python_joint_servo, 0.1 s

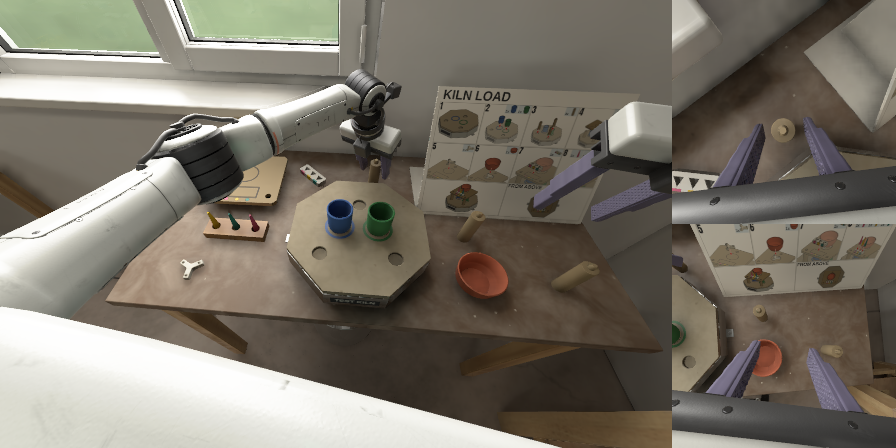R joints 82 59 -60 117 -100 103 59, 464 -276 238, 30 -3 -95, -9 -100 0, 68. L joints 75 3 -73 45 -118 70 18, 685 29 67, 34 -14 -93, -37 -93 1, 56. Torso joints 342. Base. Camera 143 16 523, 59 13 -80, 22 -98 0
right.servo_j([1.423, 1.024, -1.053, 2.048, -1.739, 1.804, 1.025])
right.gripper.move(0.068)
left.servo_j([1.313, 0.061, -1.276, 0.783, -2.059, 1.214, 0.319])
left.gripper.move(0.056)
torso.move(0.342)
base.move(0.000, 0.000, 0.000)

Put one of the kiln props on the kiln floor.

left.servo_j([1.301, 0.029, -1.282, 0.717, -2.065, 1.173, 0.292])
